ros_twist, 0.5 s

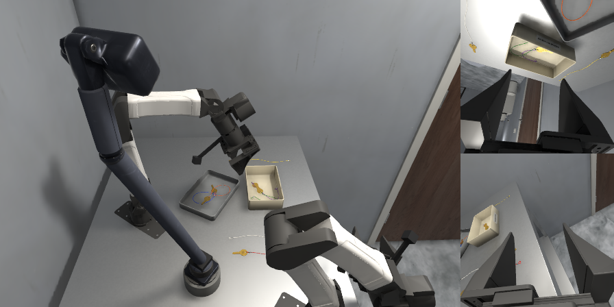R 288 -342 134, 85 43 -30, 36 -90 -24, 75. L 307 90 161, 36 -31 -88, 65 76 0, 75. Camera -351 -318 810, 66 43 -61, 55 -83 1

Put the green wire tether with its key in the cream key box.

finished: true
